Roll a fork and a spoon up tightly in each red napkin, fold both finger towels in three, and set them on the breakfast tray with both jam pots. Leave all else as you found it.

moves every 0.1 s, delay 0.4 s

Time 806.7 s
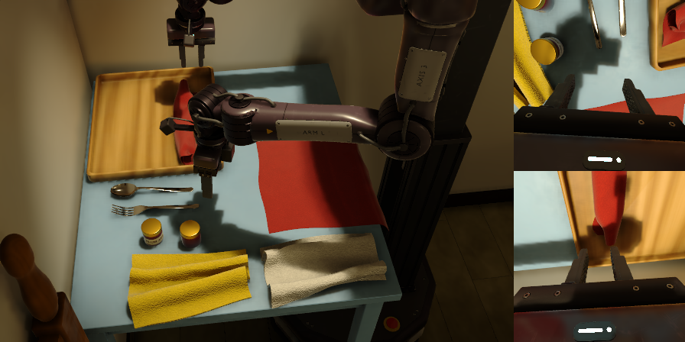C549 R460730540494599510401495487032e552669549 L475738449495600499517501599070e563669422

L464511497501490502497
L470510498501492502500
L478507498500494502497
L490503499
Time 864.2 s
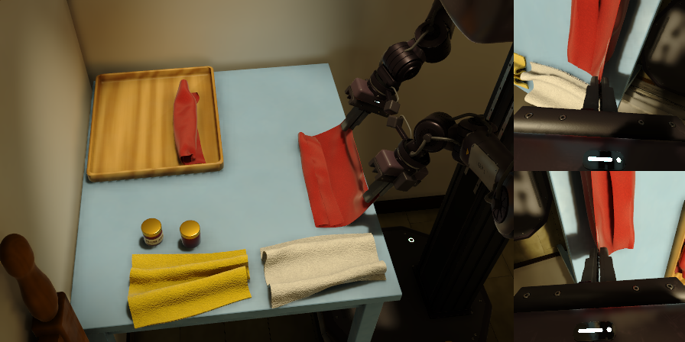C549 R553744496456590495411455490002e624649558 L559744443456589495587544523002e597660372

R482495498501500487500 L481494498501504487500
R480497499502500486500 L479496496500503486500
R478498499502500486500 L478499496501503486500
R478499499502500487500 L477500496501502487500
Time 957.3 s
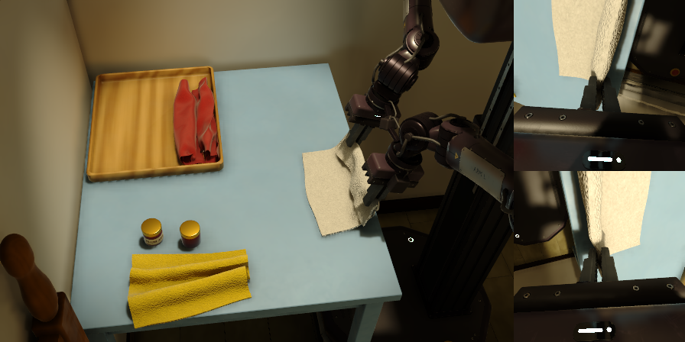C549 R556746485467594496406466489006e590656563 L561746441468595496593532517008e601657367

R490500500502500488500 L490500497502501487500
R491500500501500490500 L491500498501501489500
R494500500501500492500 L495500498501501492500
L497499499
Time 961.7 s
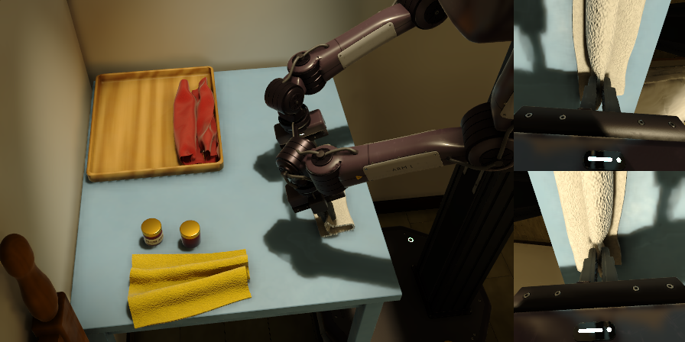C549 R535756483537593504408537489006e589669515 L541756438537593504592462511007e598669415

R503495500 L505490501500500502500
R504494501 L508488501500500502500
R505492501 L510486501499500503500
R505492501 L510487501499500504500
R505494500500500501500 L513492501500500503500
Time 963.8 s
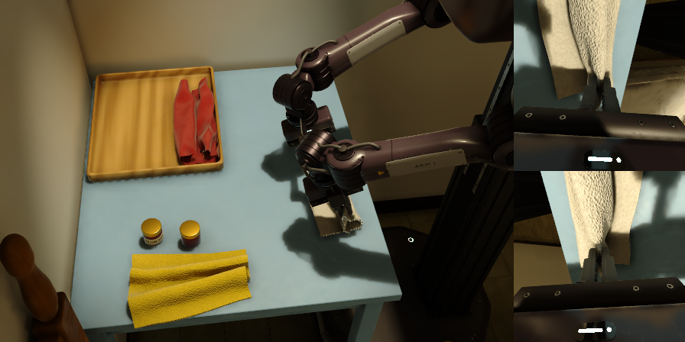C549 R539753483536593504407536489006e594669515 L549752439536593504592464511007e607669415

R496501499 L494502499
R498500500 L497501500
hold
hold
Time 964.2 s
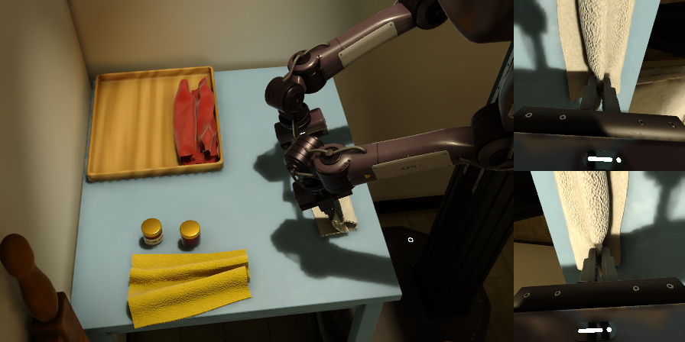C549 R536755483537593504408537489006e590669514 L544754439537593504592462511007e601669416

R501500500500500500524 L501499500500500500523
hold
hold
hold
hold
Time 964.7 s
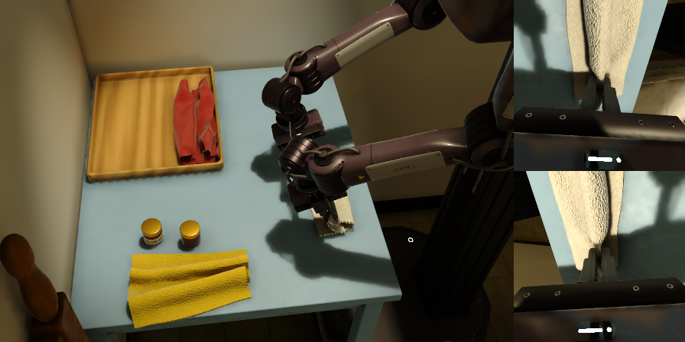C549 R534755482537593504408537489006e588669514 L542755439537593504592462511007e599669415

hold
hold
hold
R499497500500500500514 L499497499500500501515
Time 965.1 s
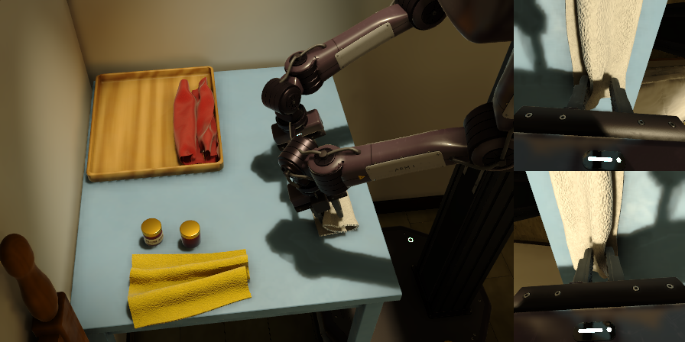C549 R534755482537593504408537489025e588669514 L542755439538593504592462511030e599669415

R497495500500500501523 L496495499500500502523
R496493500500500503500 L494493499500500503500
R496492500500500504500 L493491499499500505524
R495490499499500507500 L492490499499500507500
R493489499499500509497 L491490499499500509497
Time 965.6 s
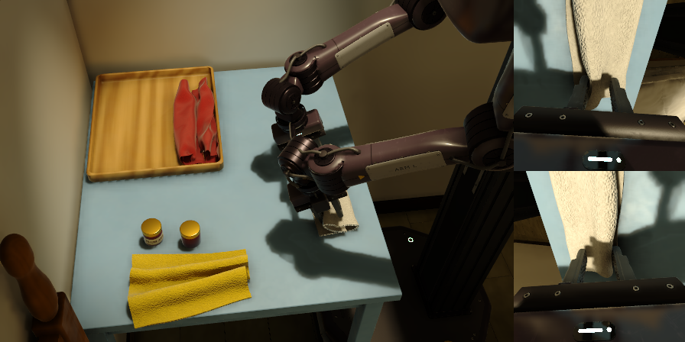C549 R534755482537593504408537489037e588669514 L542755439537593504592462511030e599669415

R493490499499500510500 L490490499499500510500
R493492499499500510500 L490492499499500510500
R494493499499500508500 L491494499499500508500
R495495499499500506497 L493495499499500506497
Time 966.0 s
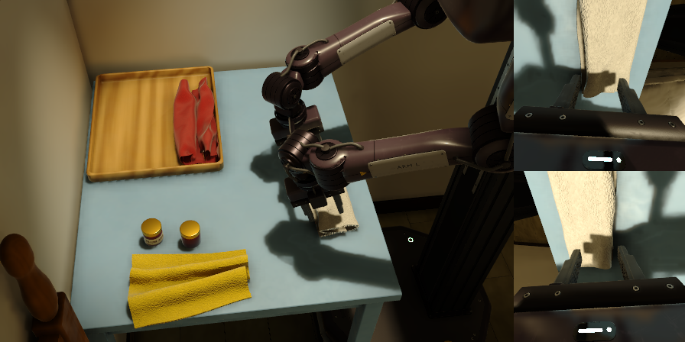C549 R531752482531595503405531489053e590669516 L538751438530595504595470511054e601669414

R497497500499500504500
R500499500500500501497 L499499500500500501497
R501499500500500500500
R501499500500500500496 L501499500500500500497
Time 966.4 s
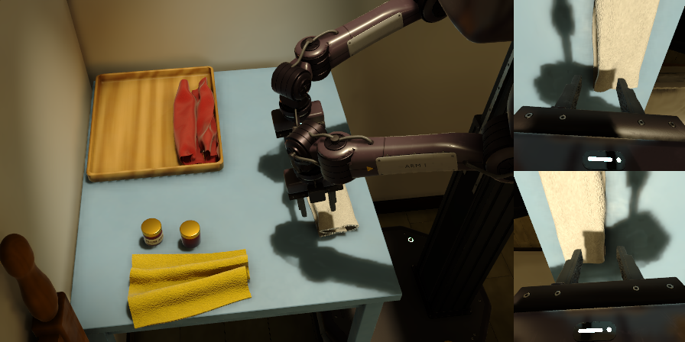C549 R528748482517599502402517489050e594669521 L533748438517599502598483511051e604669409

hold
hold
L501500500
hold
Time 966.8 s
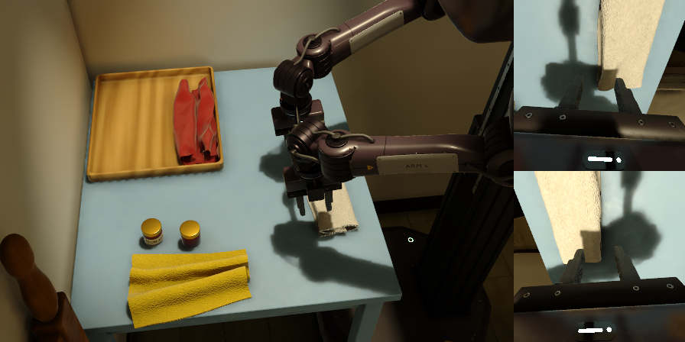C549 R527747481514599502402514488044e594669523 L532747437514599501598486511046e604669407

hold
R495501495500500502497 L494501502500500502497
R489503490499500504500 L487504504500500504500
R486507487499500506500 L483508504499500506500
R486511486499500507500 L483512505499500507500
R489516491499500507497 L488516503500500507500
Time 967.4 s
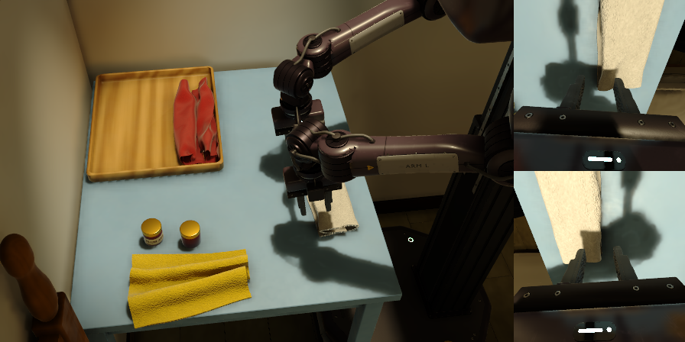C549 R527747482514599502402514489040e594669523 L532747437514599501598486511043e605669407

R493520497499500506500 L494519501500500506497
R498519499499500504497 L499518500500500504500
R500515500 L501514500500500502497
R501509500500500501500 L500508500
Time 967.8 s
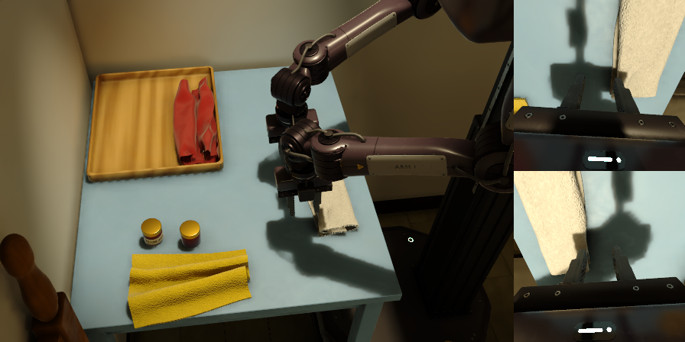C549 R521750476506600501401506488037e588669525 L525751439506600500599494512040e599669404

R500504500 L501504499500500500497
R501502500 L501502500
hold
hold
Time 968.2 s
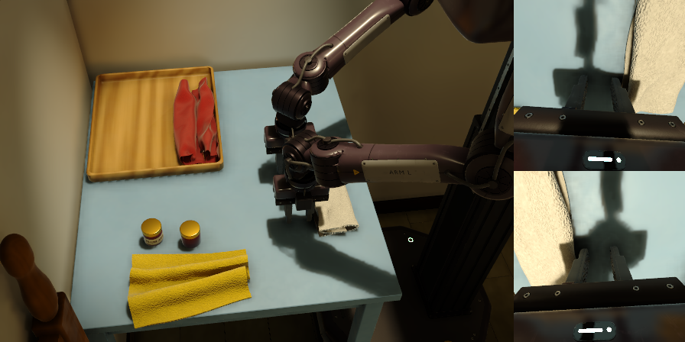C549 R519759475501600500401501488031e584669527 L523759440500600500599500512034e596668400

hold
R504499500 L504499501
R507499501 L508499501
R511499501 L512500501
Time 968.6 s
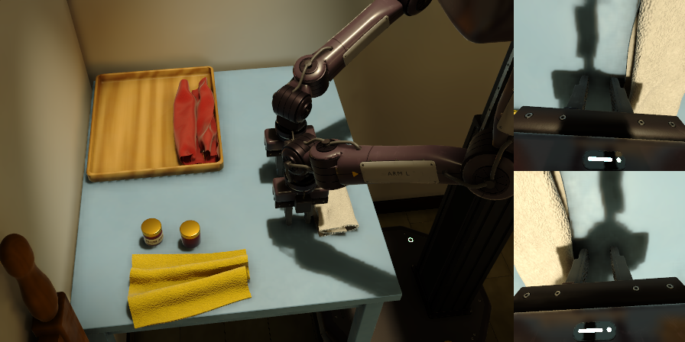C549 R519760475500600500401500488031e583669527 L523760439500600500599500512031e595668400

R514499502 L514499502
R515500502 L515499502
R515500502 L515500502
R515500502 L514500501
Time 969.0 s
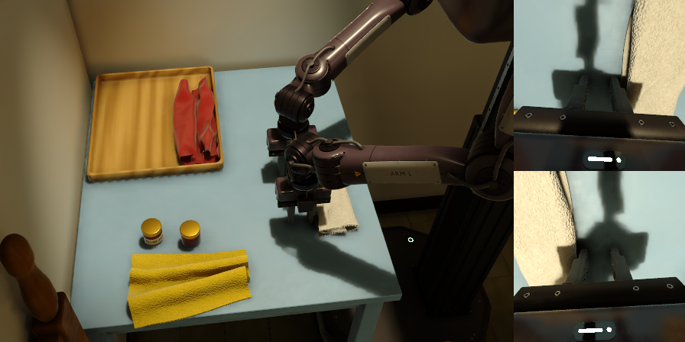C549 R521760476500600500401500488031e585669528 L525760440501600500599499512031e596668400

R515500502 L515500501
R515500501 L515500502
R515499501 L515499502
R515499502 L516499502
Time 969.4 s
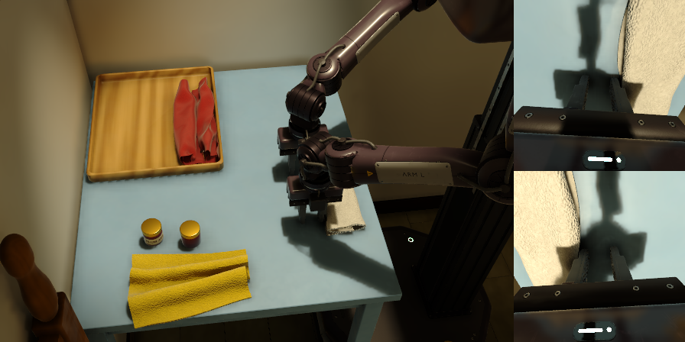C549 R527760476500600500401500488031e588668531 L531760440500600500599500512031e600668398

R516500502 L515500502
R515500502 L515500502
R514500502 L514499501
R511499502 L511500501
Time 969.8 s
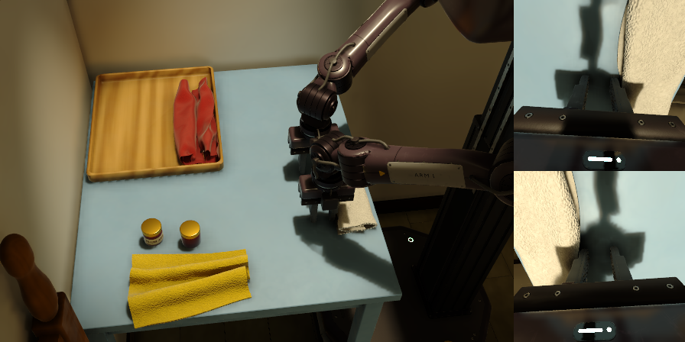C549 R534760477500600500401500488031e592668534 L538760441500600500599500512031e605668396

R508499501 L508500501
R505500500 L505500500
R502500500
hold
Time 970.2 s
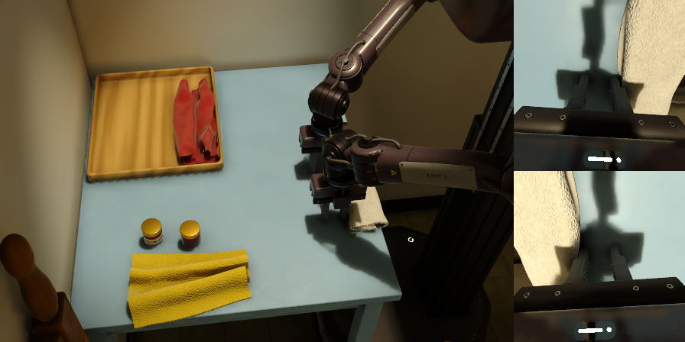C549 R540760478500600500401500488031e595667537 L544760442500600500599500512031e608667393

hold
R503500500 L503499501
R505500501 L505499501
R506499501 L506500500
R506499500 L506500501
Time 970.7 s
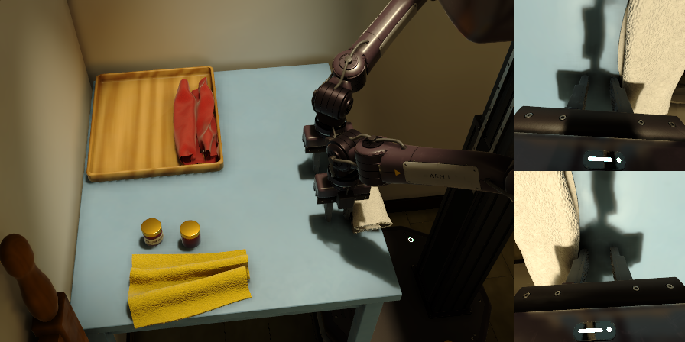C549 R541760478500600500401500488031e596667538 L545760442500600500599500512031e610667392

hold
hold
hold
hold
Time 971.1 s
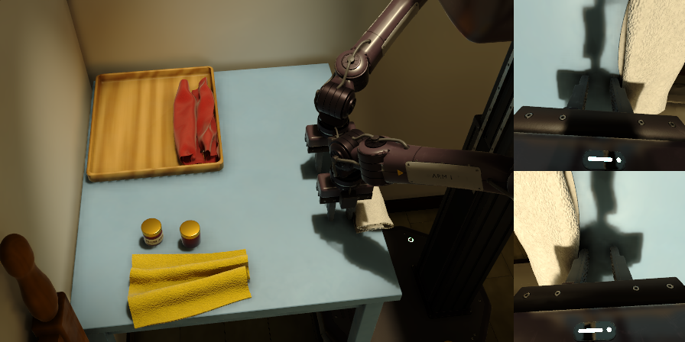C549 R543760478500600500401500488031e597666539 L547760442500600500599500512031e610667392

R499494500500500501500 L498494499500500501500
R497487500500500502500 L497487499500500503500
R500481501499500505500 L500481500499500506500
R505477501499500509505 L505477500499500509506
R511480500499501512500 L510479501499499511500
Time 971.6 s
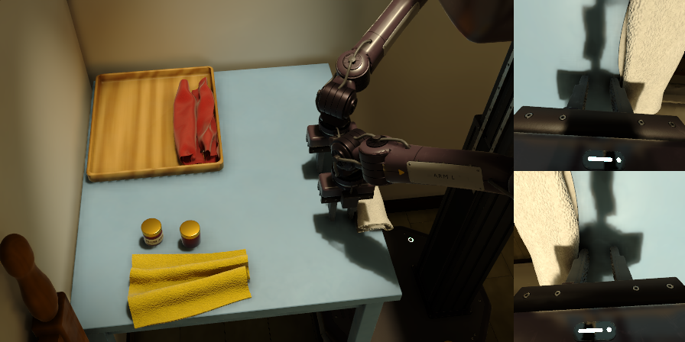C549 R543760478500600500401500488031e597666539 L547760442500600500599500512031e611667392

R515485500498502513513 L515484503499498513513
R520489502497504513500 L519489502499496514500
R522492503497506514509 L522492500500494515519
R523494505496506514500 L525494498500494515500
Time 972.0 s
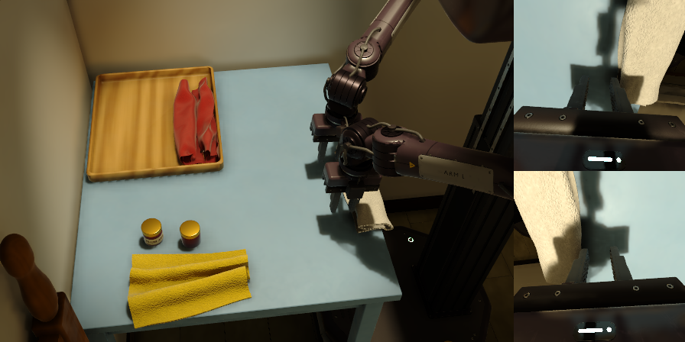C549 R544751478490599499401490489031e598664546 L548751442490599499599510512031e612664384

R524495506496506514508 L526496496500494514508
R525496507496506514500 L526496496501494514500
R523496506496506514500 L524496496501494514500
R514497504498504509500e501506491 L515497497500496509500
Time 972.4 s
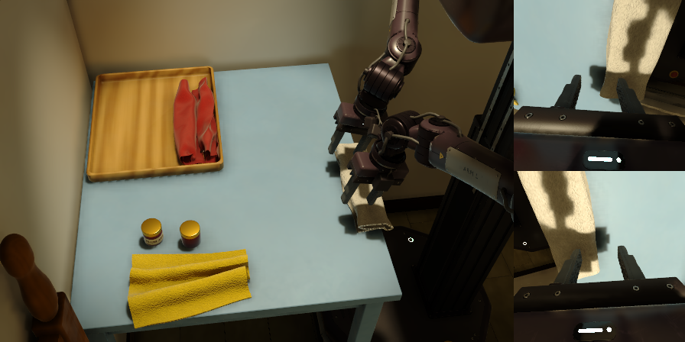C549 R552747479469595496405469496053e588659559 L556747443469595497593531518052e604658370

R505498501e490503494 L506499499
Re485501496
R504502501500500503500 L505502500499500504500
R514503502499501509500 L514503501499500510500
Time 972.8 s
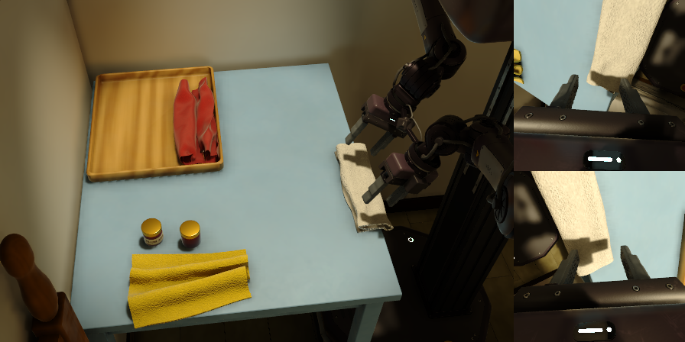C549 R562745482451587493413452506061e586659558 L566745441451587495584548526060e598659371

R520508503498501513500e515510482 L520508502499499512500e523510521
R520516503499500512500e513510478 L520516502499499512500e527509523
R512522501499500508500 L513522501499500508500e518507520
R503524500e513505488 L503524500e512504513
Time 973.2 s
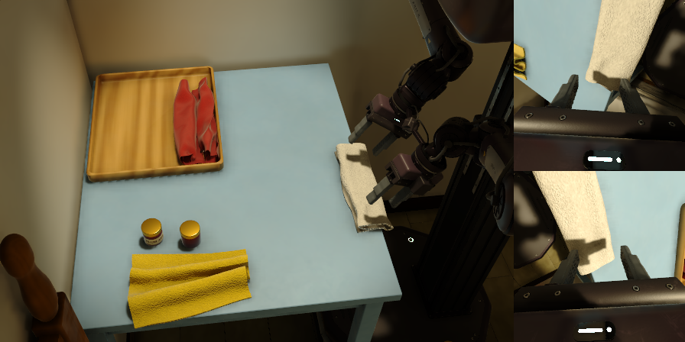C549 R563745482447584494415447507061e582660556 L568746441447584494581553526060e598661374

R498523500e511502493 L497522499e508502509
R497518500 L497518500500500500500
R498511499 L498511500
R500505500 L500505500
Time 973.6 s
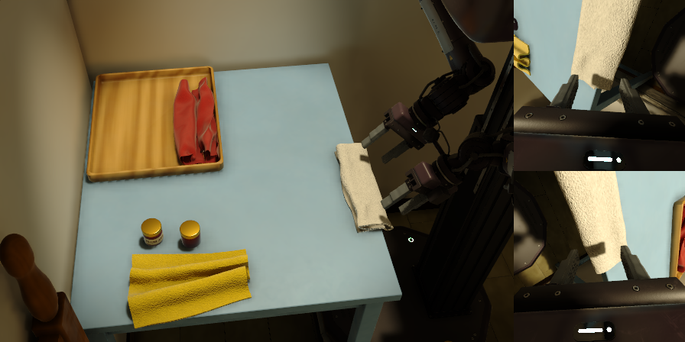C549 R570753483434575492424435509061e588664547 L575753441435575492572565526060e607664383

hold
hold
R499499500500500500506 L500499500500500500507
R497500500 L497500500
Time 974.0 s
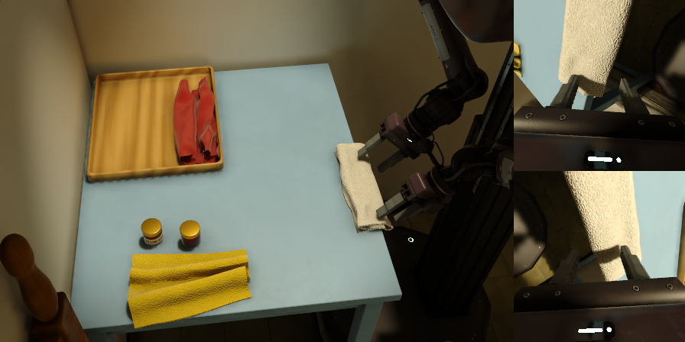C549 R569760483435575492424436509061e591665545 L573760441435575492571565526060e610665387

R494500500501500500512 L494500499500500500513
R491501500 L492500498
R489501499 L490501498
R487500499 L487501498
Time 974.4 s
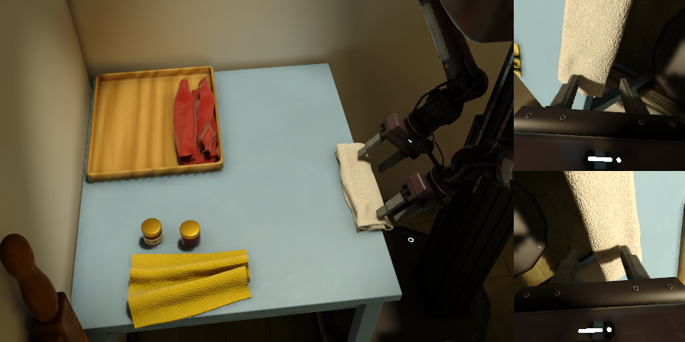C549 R568760483435576492424436509061e591665545 L573760441435575492572565526060e610665387

R486500498 L485500498
R488500498 L487500499
R491499499499500500497 L491499499500500500497
R497495499 L498495500
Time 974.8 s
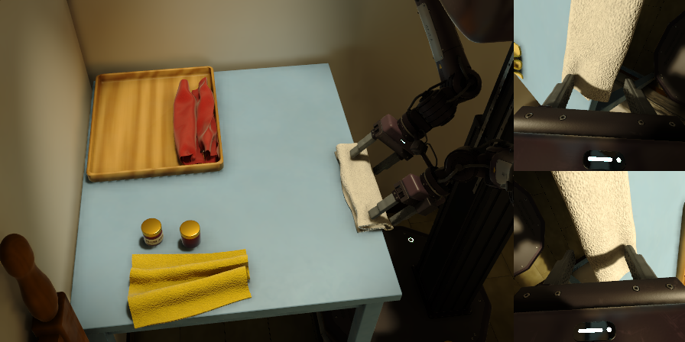C549 R564760482435576493424436509073e590665545 L569760441435575492572565526073e608665386

R503490500 L503490501
R508490499 L507490502500500500497
R509493499 L508493503
R506496499500500501497 L506496503500500500497
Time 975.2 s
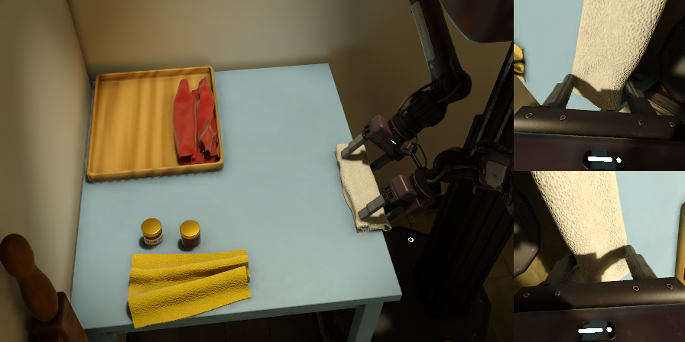C549 R559760482435576492424436509073e587665546 L564760440435575492572565526073e606665385

R503498499
R501499500500500500497 L501499501500500500497
hold
R500500500501500500497 L501499500500500500497
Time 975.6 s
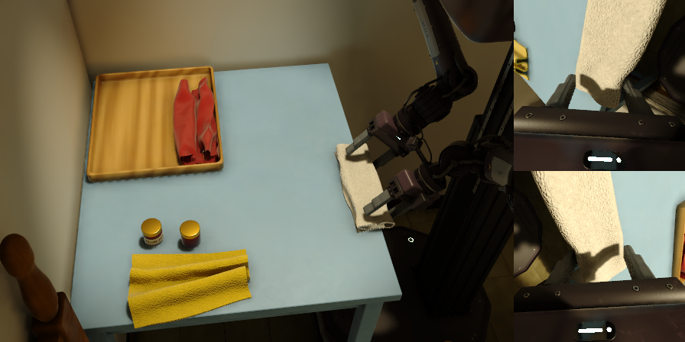C549 R562756481435576492424436509067e588664547 L567756441435575492572565526065e607665383

hold
R501500500500500500497 L500500500500500500497
L500500500
R501499500500500500497 L500500500500500500497
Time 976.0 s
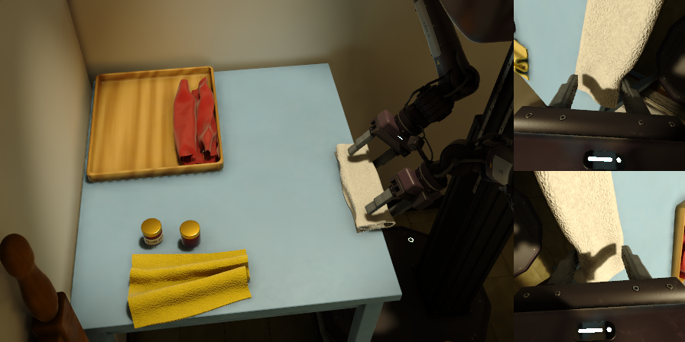C549 R562756481435575492424435509061e588664547 L567756441435576492572565526059e607665384

hold
R500500500500500500497 L501500500500500500497
R500500500
R500500500500500500497 L500499500500500500497
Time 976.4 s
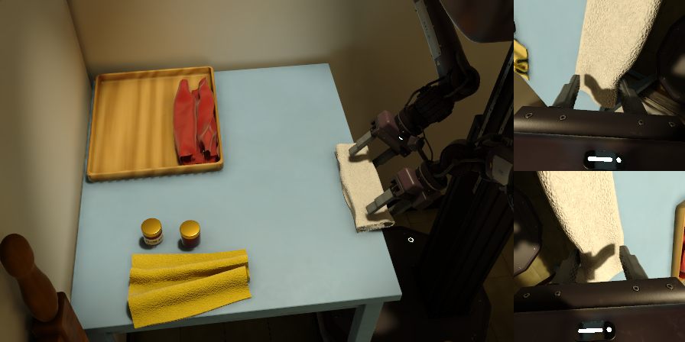C549 R562756481435575492424435509055e588664547 L567756441435576492572564526053e607665384

hold
R500500500500500500497 L500500500500500500497
hold
R501499500500500500497 L501500500500500500497
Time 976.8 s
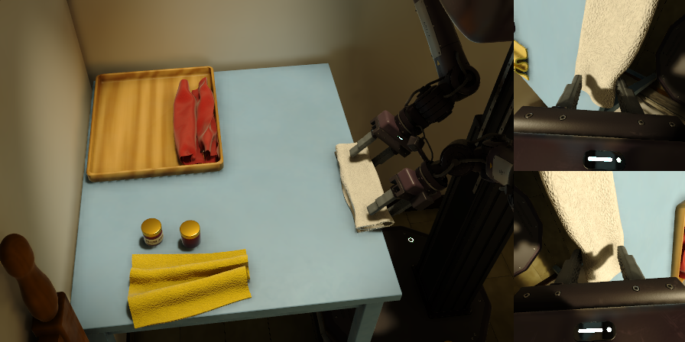C549 R562756481435576492424435509049e588664547 L567756441435576492572564526047e607665384

hold
R501500500500500500497 L501499500500500500497
hold
R500500500500500500497 L500500500500500501497
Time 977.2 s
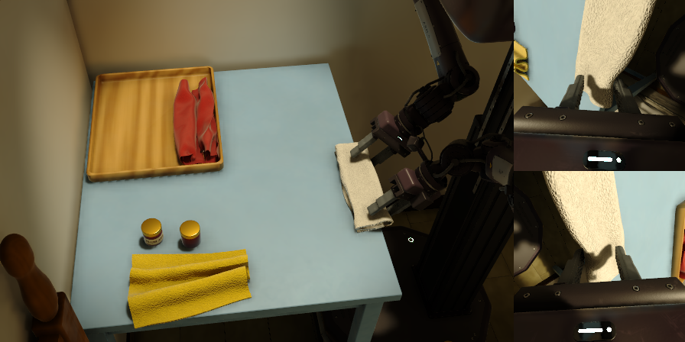C549 R562756481435576492424436508043e588664547 L567756441435576492572564526041e607665383

hold
R500499501500500501497 L501500501500500500497
hold
R501500500500500500497 L500499500500500500497
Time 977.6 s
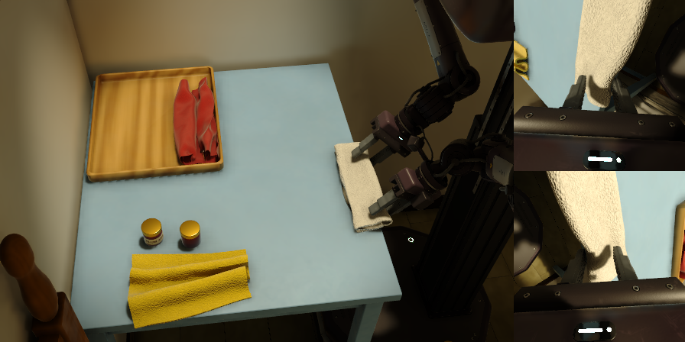C549 R562756481435576492424436508037e588664547 L567756441435576492572564526035e607665383

hold
R501500499500500500497 L500500500500500500497
hold
R500499500500500500497 L501500500500500500497
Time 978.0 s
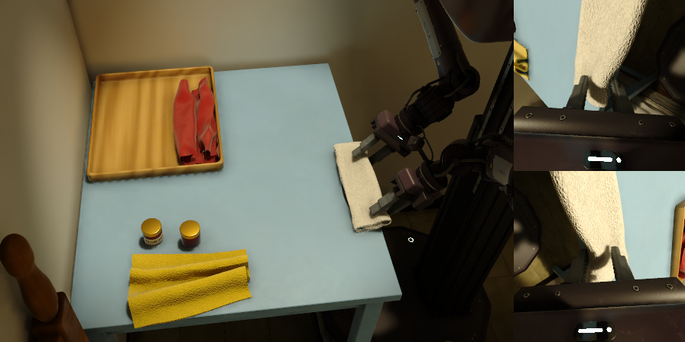C549 R562756481435575492424435508031e589664547 L567756441435575492572565526029e607665384

hold
R500500500500500500497 L501499500500500500497
hold
R501500500500500500497 L500500500500500500497
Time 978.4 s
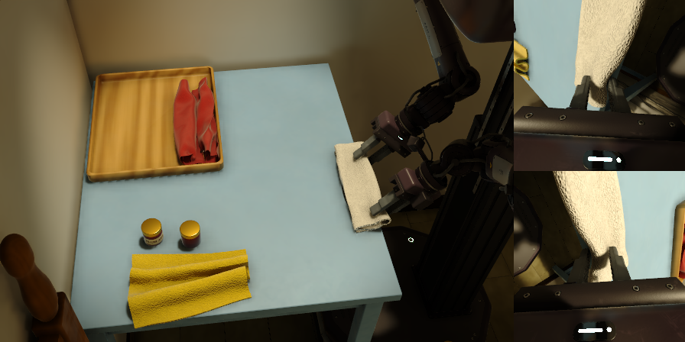C549 R562756481435575492424435508025e589665546 L567756441435575492572565526023e607665384

hold
R501499501500500500497 L500500500500500500497
hold
R500500500500500500497 L501499500500500500497
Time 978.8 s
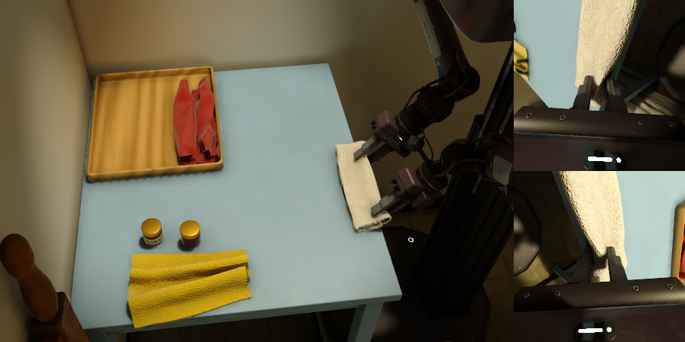C549 R562756481435575492424435508019e589664546 L567756441435576492572564526018e607665384

hold
R500500500500500500497 L501500499500500500497
hold
R500500501500500500497 L500500500500500500497
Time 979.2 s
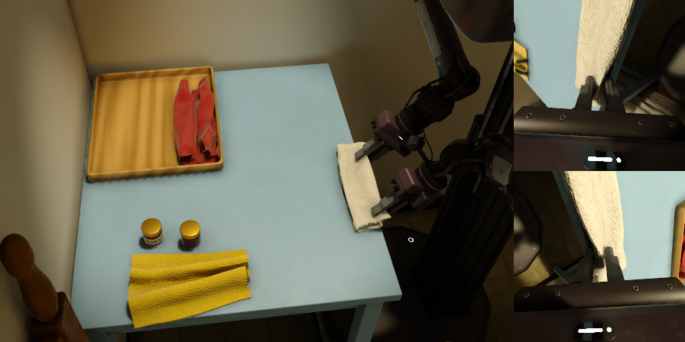C549 R562756481435575492424435509014e589664547 L567756441435576493572564526015e607665384

hold
L500500500500500500497
R501499500
R501499500500500500497 L501499499499500500497
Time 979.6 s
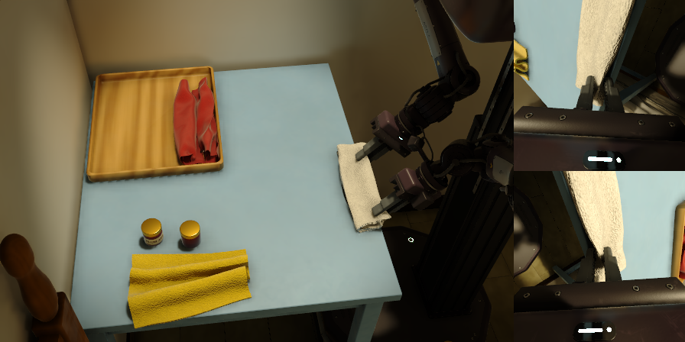C549 R562756481435576492424435509011e589664547 L567756441435576493572564526014e607665383

R501500500
L501500500
hold
L500500500
hold
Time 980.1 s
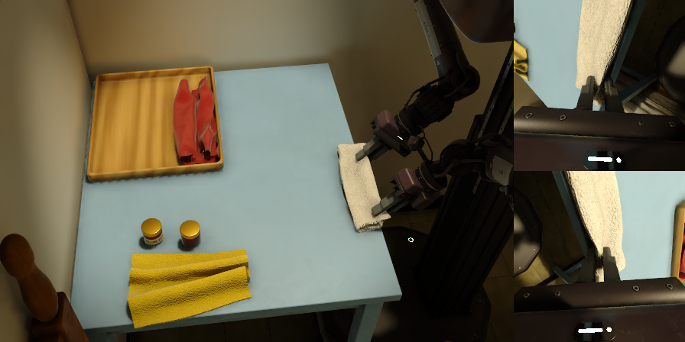C549 R562756481435575492424435509010e588664547 L567756441435576493572564526014e607665383

L500500500
hold
L500500500
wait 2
R500494500e495500501 L500494500e496500497
R499488500 L499488499
R496482500 L496482499500500501500
R492478500501500501500e500497508 L492478499e501497492
